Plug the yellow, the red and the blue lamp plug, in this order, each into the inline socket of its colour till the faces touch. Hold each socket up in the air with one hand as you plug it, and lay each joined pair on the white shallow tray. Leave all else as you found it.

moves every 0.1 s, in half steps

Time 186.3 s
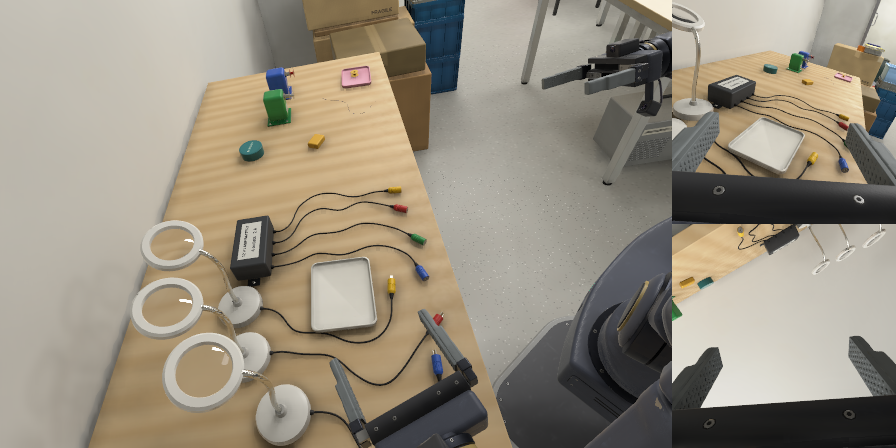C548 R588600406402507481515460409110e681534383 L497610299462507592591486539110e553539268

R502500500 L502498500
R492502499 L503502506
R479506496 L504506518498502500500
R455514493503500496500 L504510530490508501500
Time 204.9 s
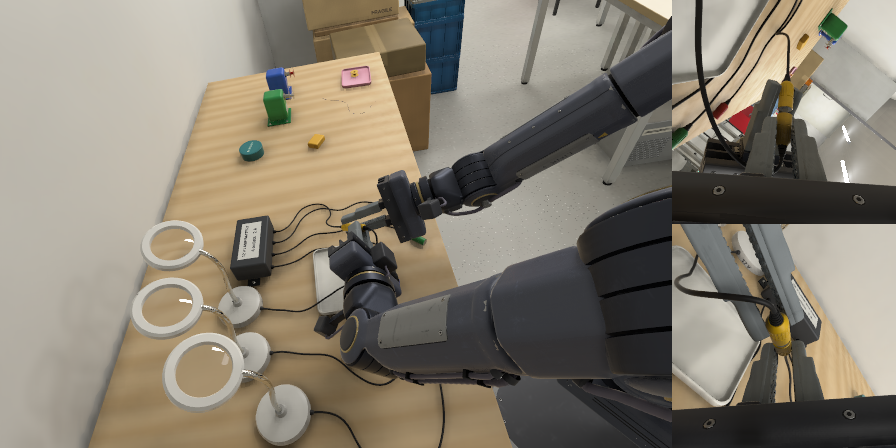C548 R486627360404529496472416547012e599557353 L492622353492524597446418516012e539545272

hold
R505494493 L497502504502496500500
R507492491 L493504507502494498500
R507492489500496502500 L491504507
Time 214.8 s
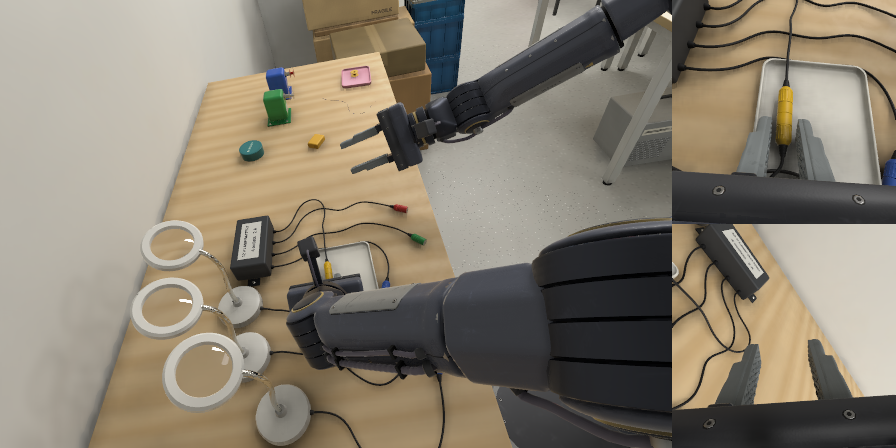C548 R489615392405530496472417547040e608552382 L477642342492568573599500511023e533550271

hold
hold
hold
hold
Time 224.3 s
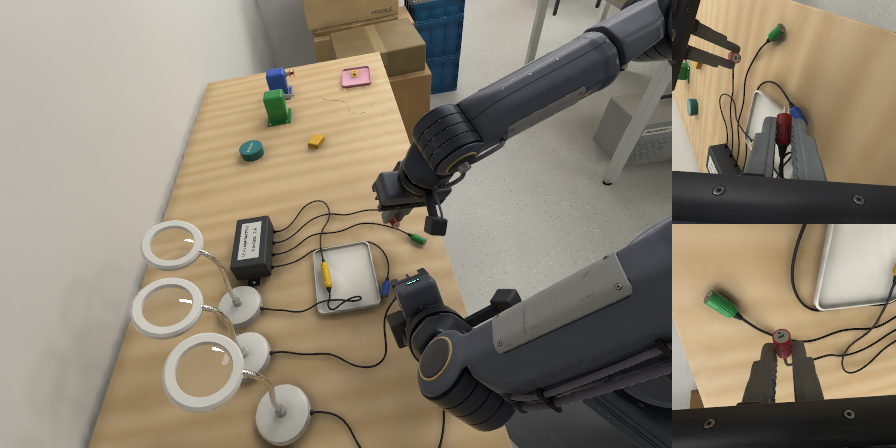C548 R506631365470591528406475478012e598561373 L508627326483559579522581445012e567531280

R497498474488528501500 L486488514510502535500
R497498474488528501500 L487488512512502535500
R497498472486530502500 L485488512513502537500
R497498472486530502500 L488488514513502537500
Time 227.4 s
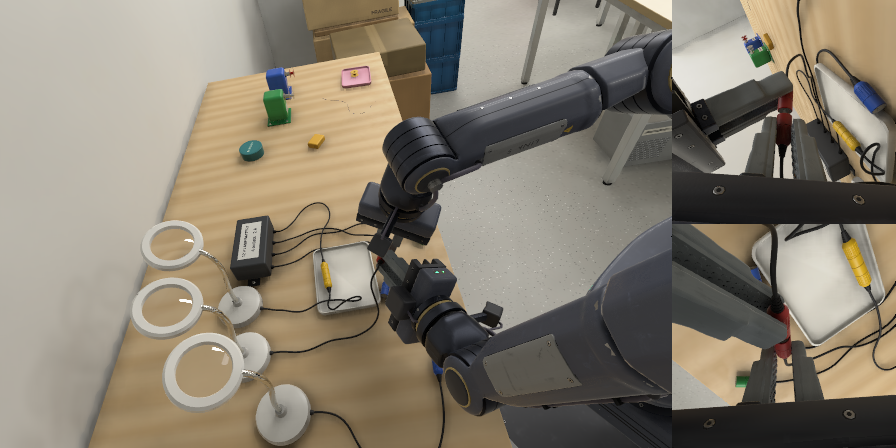C548 R503630348481596520410475535012e589571360 L502625339459521589464586463012e550539270

R500490482 L510504517
R500490480 L510504517
L510502515
R500490482
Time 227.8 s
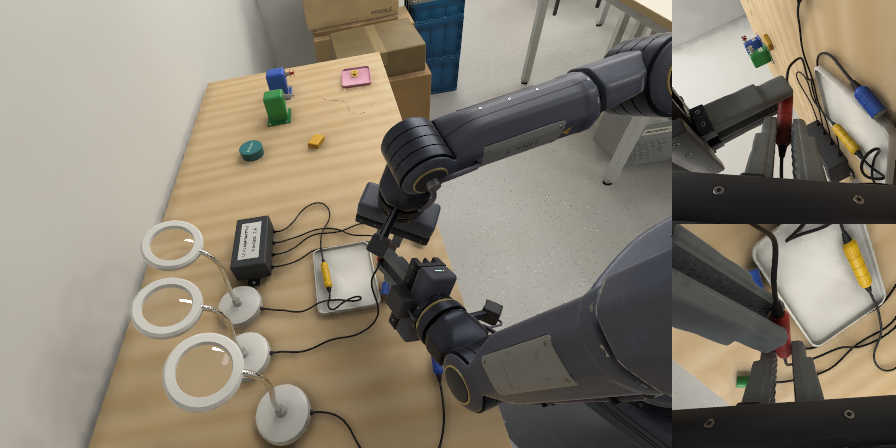C548 R503630348482596520409475535012e589571359 L502625340459521589465586463012e549540270

hold
R501492488 L507500509
R501496494498498502500 L505498505500504500500
R502498500500500502500 L502496502500502500500
R502500504 L502496498500500500500
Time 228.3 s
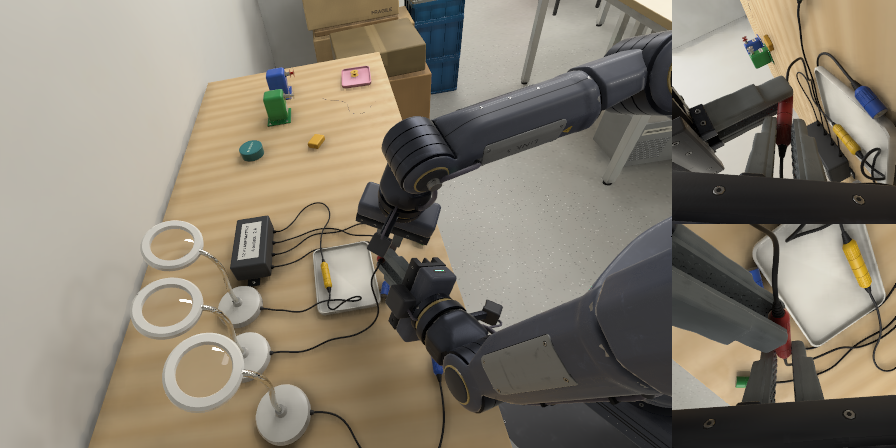C548 R503629348481596520410475535012e589571360 L502625340459521589464586463012e549540270

hold
R503500506502500500500
hold
hold
R502500504502502500520
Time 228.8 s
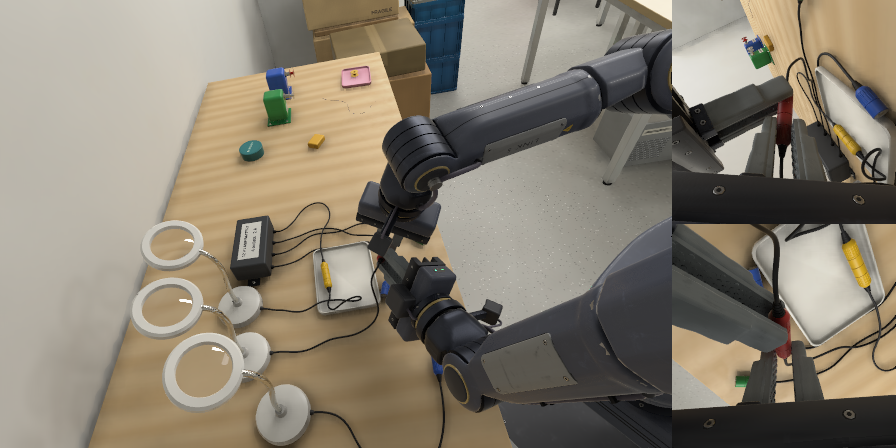C548 R503629348481596520409475534012e589571360 L502625340459521589464586463012e550540270

hold
hold
hold
hold
hold
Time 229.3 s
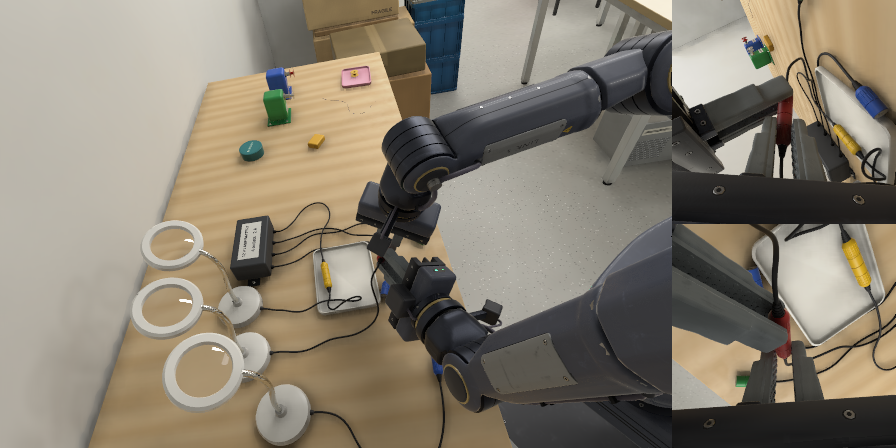C548 R503629348481596520410475535015e589571360 L502625340459521589464586463012e550540270

hold
hold
hold
hold
R506496503
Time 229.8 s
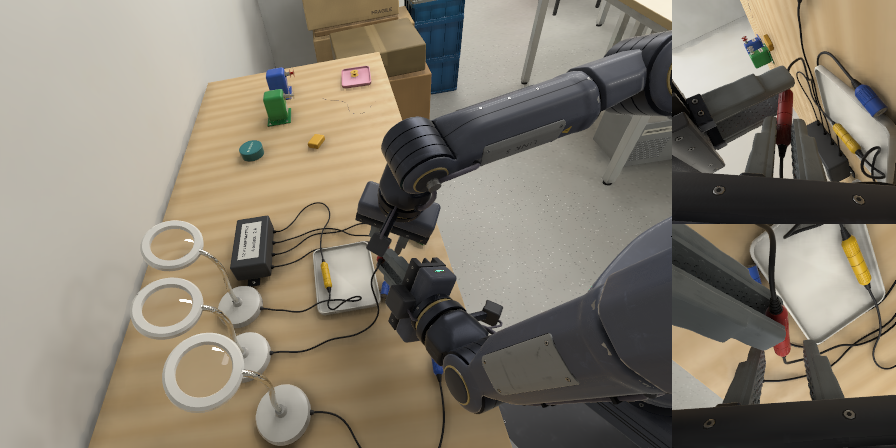C548 R503630349481596520410475535032e589571360 L502625339459521589464586463012e550540270

R509492509 L500498500
R512486519498498500500e512482513 L496498502502498496500
R513482523494498501500 L493500505501496490500
R512484517488496499500 L491502505502492482500
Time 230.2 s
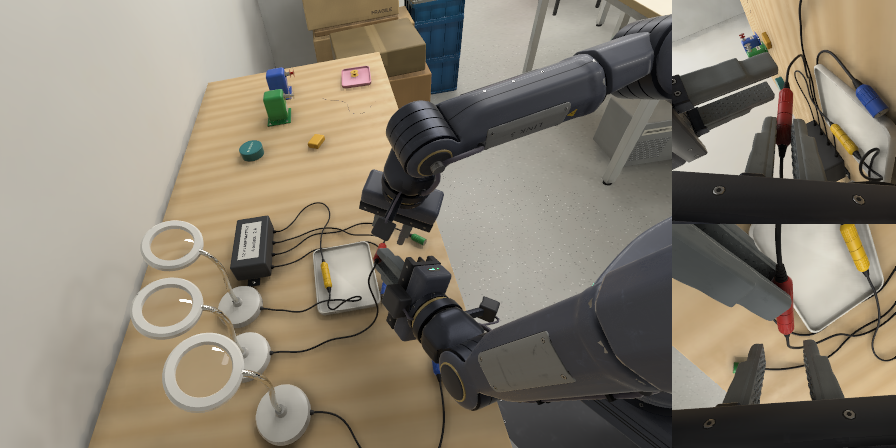C548 R505627353481597518409476535032e591567363 L500625340458523588470588463012e550540270

R509488509482494500500 L489504505503490473500
R506492503478494501500 L488504503504488469500
R504490503478494501500e501508544 L490502503504488467500
R502492502478494499500e497518543 L490502503504488465500
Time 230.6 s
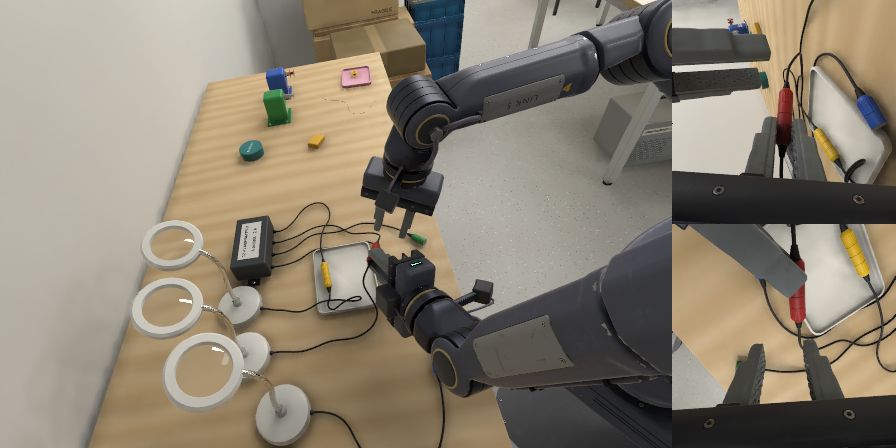C548 R505625354481598502408481534032e593567371 L497626341457530585494593464012e551539272

R500492502478494499503e494520537 L491504505504488465500
R496492497478494499500e493524527 L493504505504486465500
R493494493478494501505e489528524 L492502503504486467500
R493498491478494501500e489532524 L490502503504488467500
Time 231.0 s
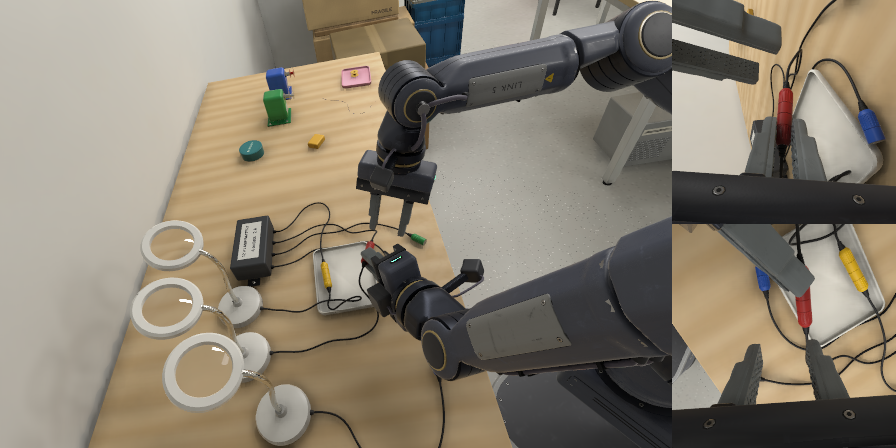C548 R504624353482597485406487532037e591571378 L495627342458538582521592468012e553537273

R493500489478492501500e486536520 L492504503504488465500
R495504489478492499500 L492504503504488465500
R497506490478494499503 L493504505504486465500
R499506490478494501500 L493504505504486465500
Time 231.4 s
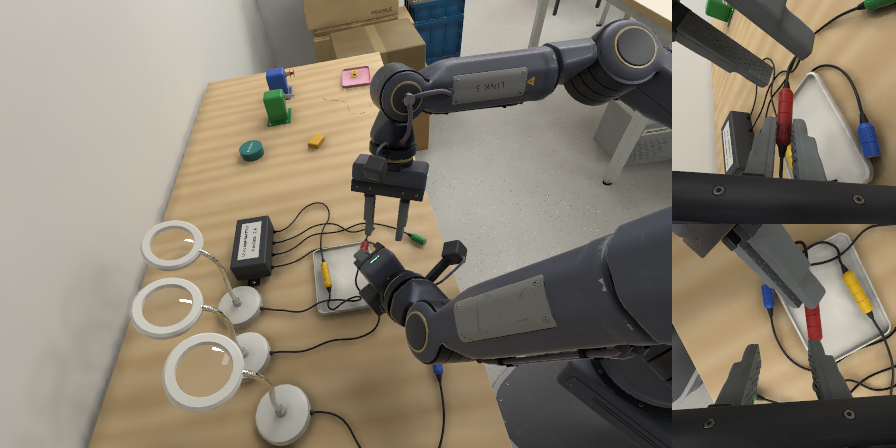C548 R502625351484594468404493529040e589578381 L493629343461546580547584474012e554537273

R499506492478494501500e492534521 L493502505504488465500
R501508492478494499500e490538519 L492502503504488465500
R501508492478494499500e492538517 L492504503504486465500
R501506494482494500500e496534515 L494504503506486467500
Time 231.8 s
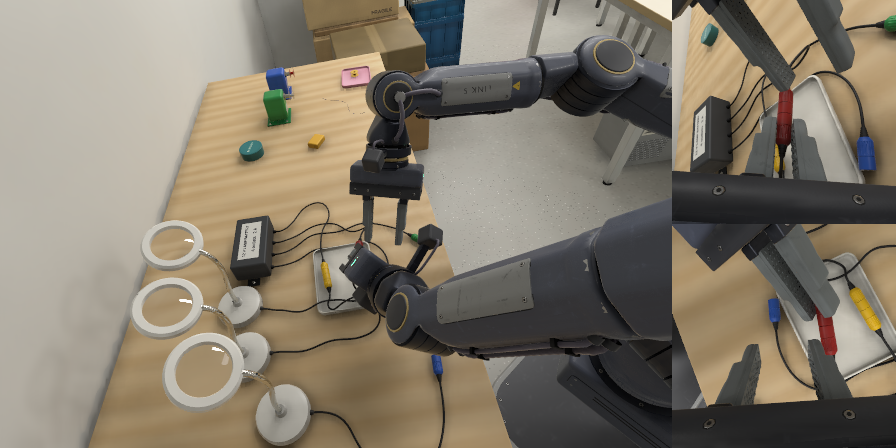C548 R502627349486587453403498525040e588585386 L491630344467553578569570482012e553537273

R502506496484496500500 L495506505506488465500
R503506496490498499500 L495504505504488465500
R503506496494498501500 L495504505504488465500
L495504505504486465500
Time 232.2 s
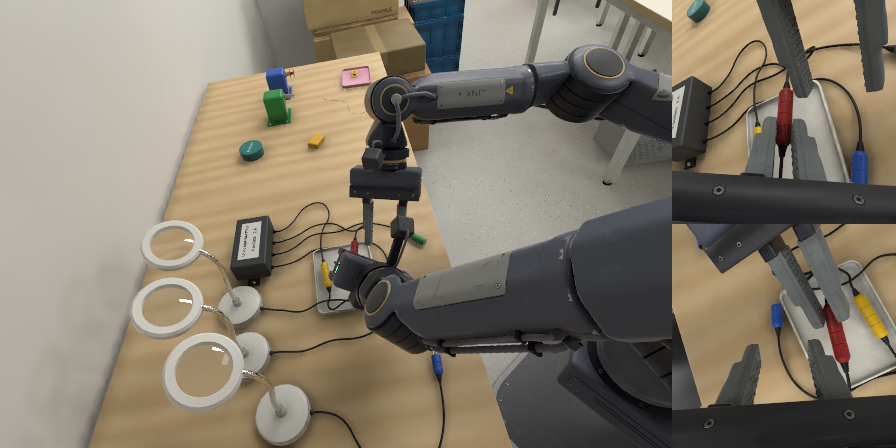C548 R502629348487584447403500523040e587589388 L489631345474558577586551491012e550538273

L495504505504486465500
L495504505504486465500
L495504505504488465500
L495506505504488465500
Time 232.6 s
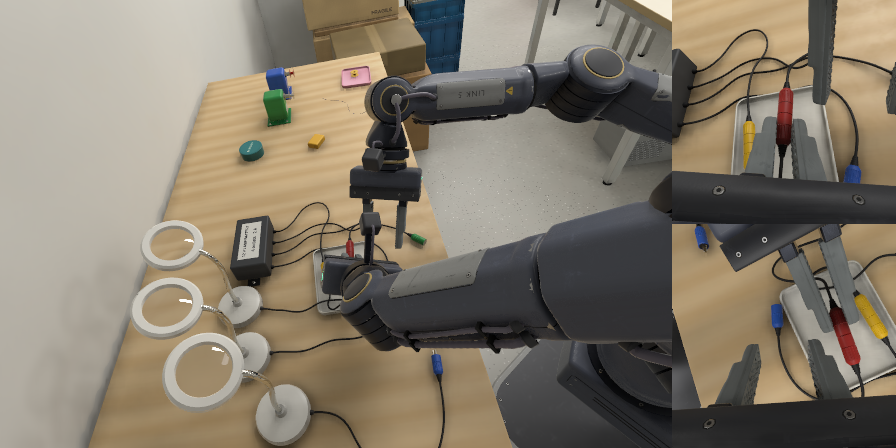C548 R502629348487584447403500523040e587589388 L487633346482562577596527500012e546540273

L495506505504486465500
L497506504504486467500
L497506504505488471500
L496510502503492477500
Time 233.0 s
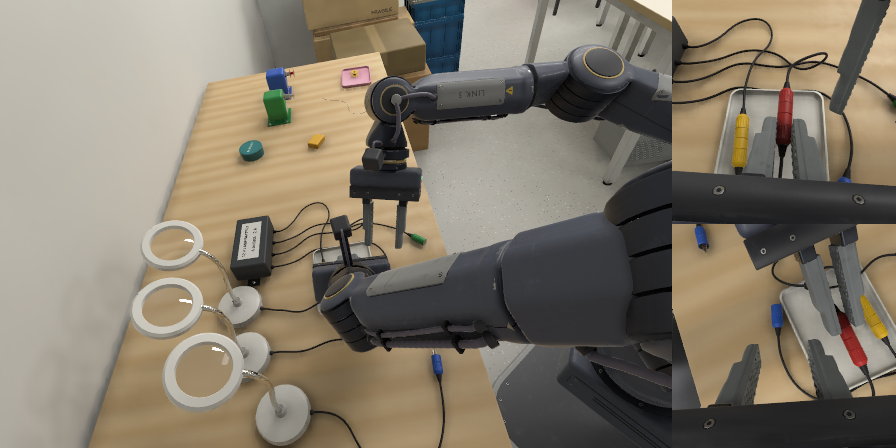C548 R502629348487584447403500523040e587589388 L486635347490563577599505510012e542543274

L496512502502496486500
L500508502501498494500
hold
hold
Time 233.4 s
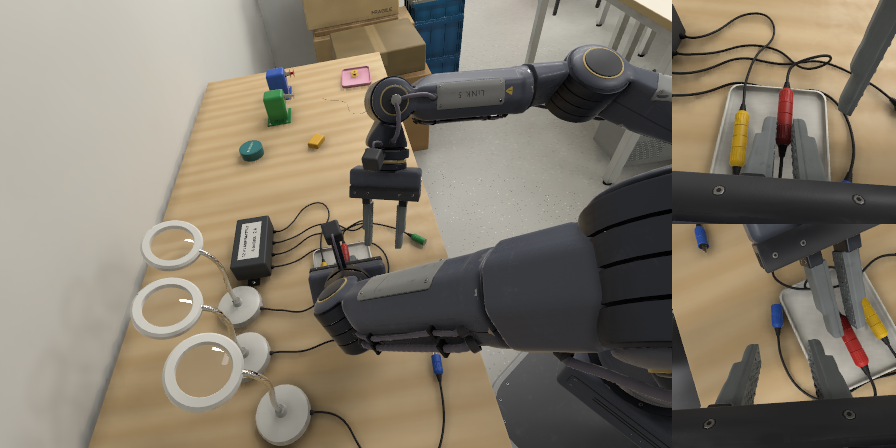C548 R502629348487584447403500523040e587589388 L485636347491562578599500511012e539544274

hold
L502506500
L504516500
L504522500
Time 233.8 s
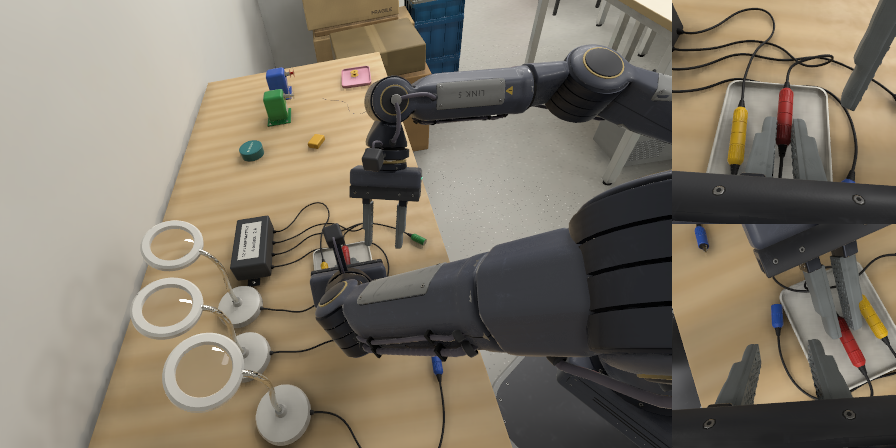C548 R502629348487584447403500523040e587589388 L485639347491562578599500511012e538545274

L502520500
L502516500
L502508500
hold
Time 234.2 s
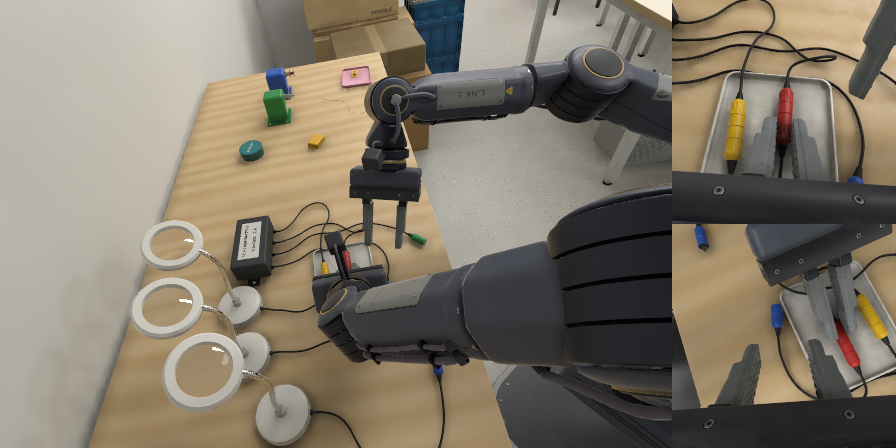C548 R502629348487584447403500523040e587589388 L485642347491562578599500511012e536547273

hold
L504498502500500500511
hold
L502498500
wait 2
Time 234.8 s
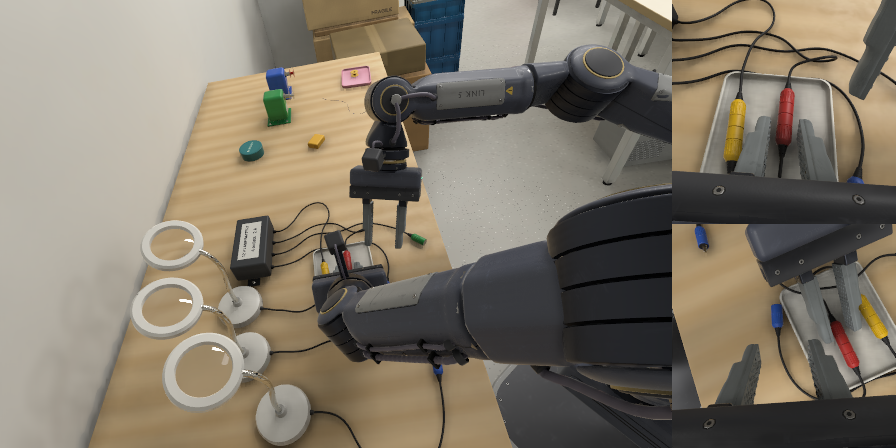C548 R502629348487584447403500523040e587589388 L485642347491562578599500511023e535547273

hold
hold
hold
hold
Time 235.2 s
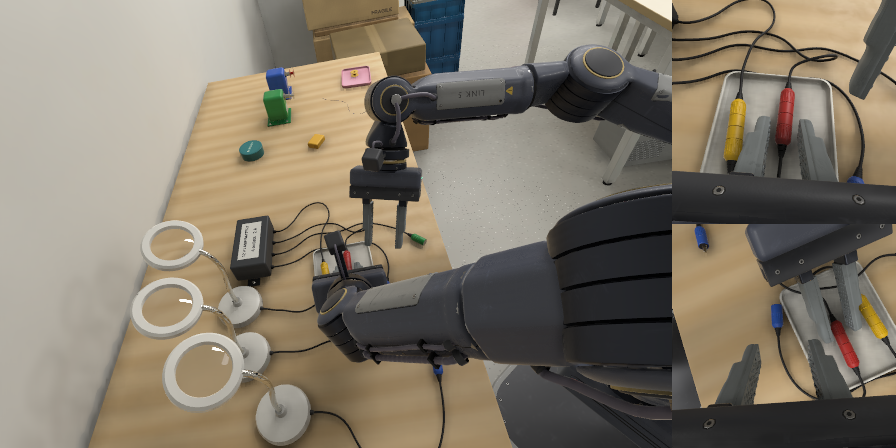C548 R502629348487584447403500523040e587589388 L485642347491562578599500511023e536547273

hold
hold
hold
R505500493 L503484496
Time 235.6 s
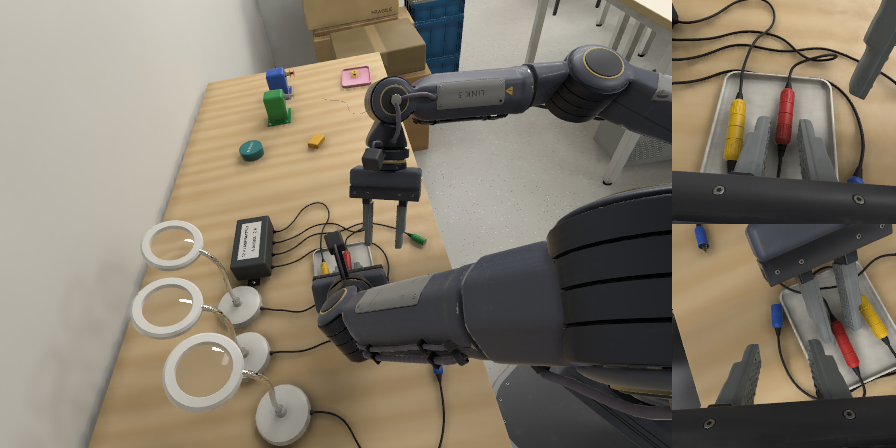C548 R502629348487584447403500523040e587589388 L485642347491562578599500511023e536547273

R508502487500500500496 L509466489
R513508478 L520448467500502500500
R515518474500500500490 L533440444500504500503
R513530476 L547446424500506500500
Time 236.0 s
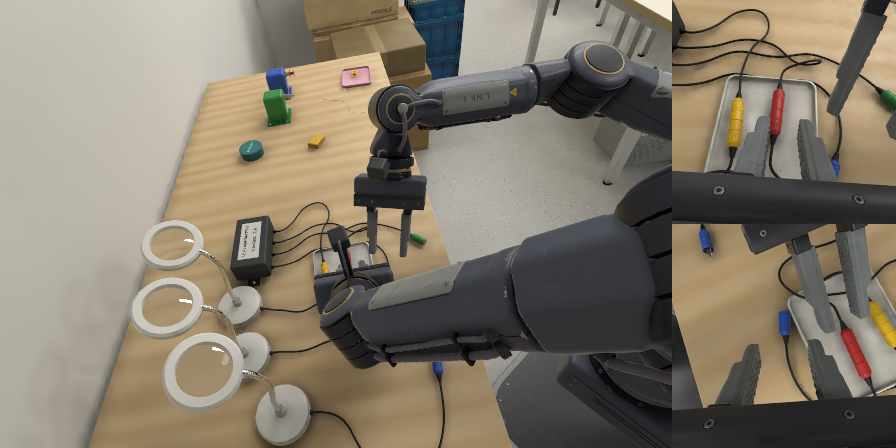C548 R504631344487584447403500523040e588588390 L489633340492562578600500510023e546541274

R508538487500500500488 L556462415500508500509
R505538493 L563478406500508500500
R504530498 L565490405500508500515
R502524500 L565498405500510500500
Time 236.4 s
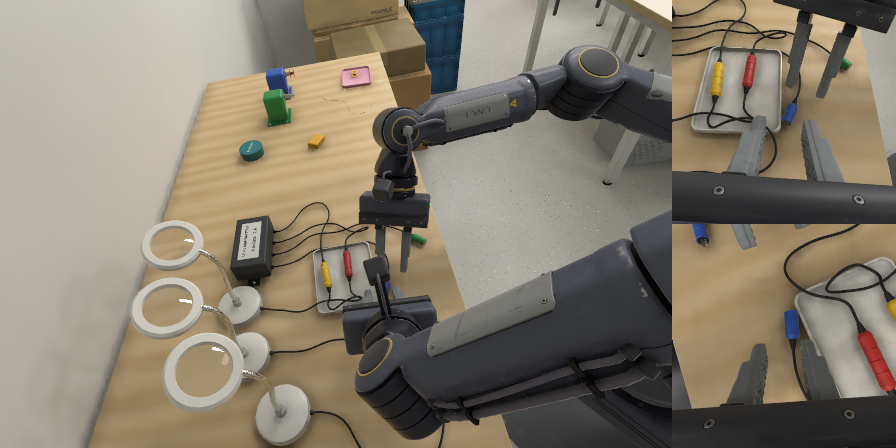C548 R505639342488584447403500523028e588591392 L501627322496562578600500505038e559534276

R502520500 L565504407498510500504
R502514500 L566514409498508498500
R502510500 L561522420500508498500
R502506500 L544530446
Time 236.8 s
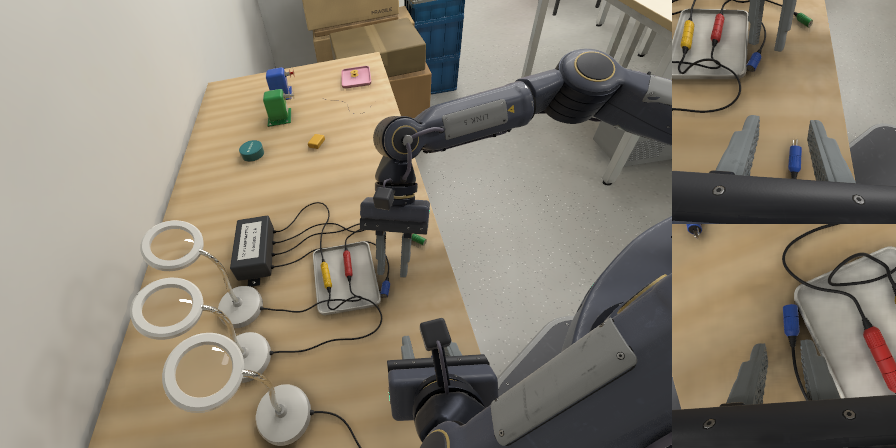C548 R505643342488584447403500523028e588593393 L514630303500563578600500500042e562533277

R504502500 L523530477
R508500499 L511520493
R512498497
R515498492
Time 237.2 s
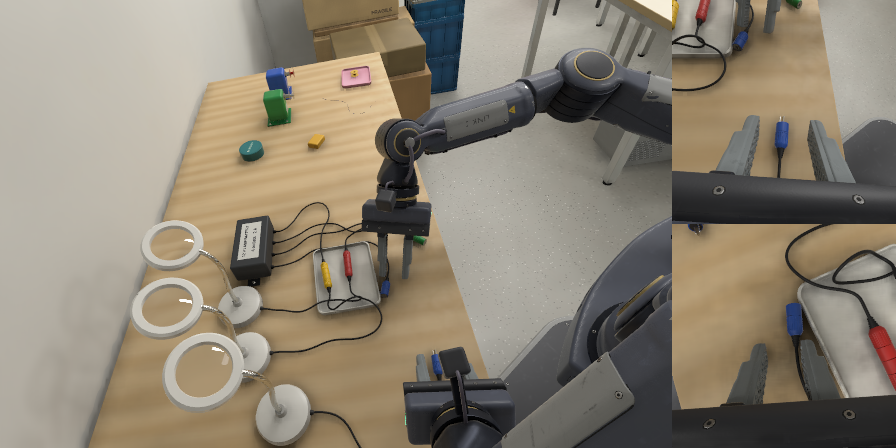C548 R506643342488584447403500523028e589593394 L517634300501563578600500499042e559534275

R519498490
R521498491
R519498492
R511498495
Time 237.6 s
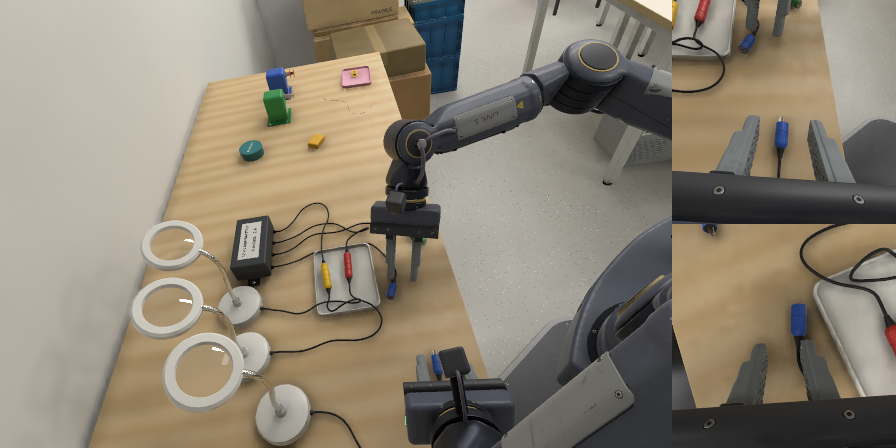C548 R509643340487584447403500523028e591591397 L517634300501563578600500498042e559534275

R506498497
hold
hold
hold
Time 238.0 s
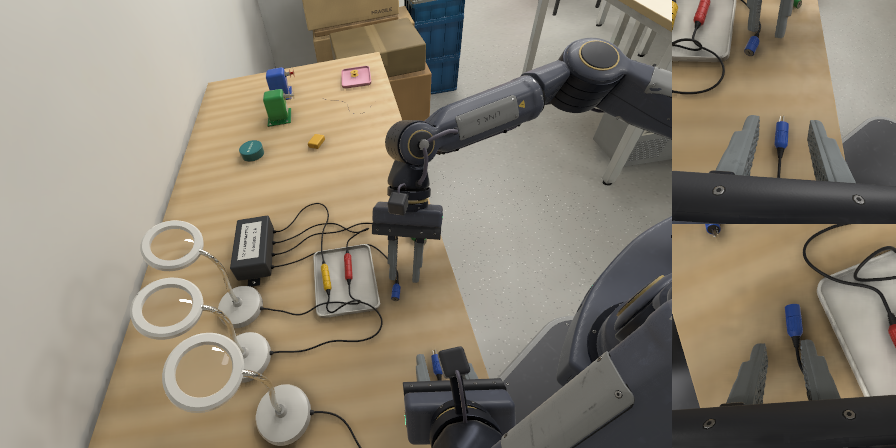C548 R509643340488584447403500523028e591591397 L517634300501563578600500498042e559534275

hold
R491498489500496500500 L501520508500500500487
R479498478500492500500 L502542514500500500485
R480500472 L501546512
